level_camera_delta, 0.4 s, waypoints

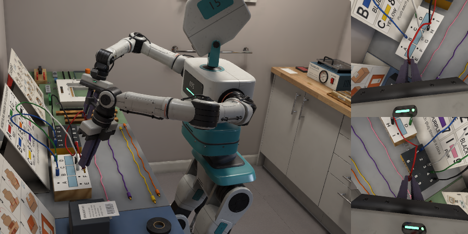R -313 702 1589, -24 95 -21, -94 -16 31, 11. L -240 702 1193, -31 95 3, 56 16 81, 10. Base. Camera 840, 4 39 92, 100 -10 0

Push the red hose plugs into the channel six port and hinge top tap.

R473522450466515505489 L445522496524486524490 B500500500
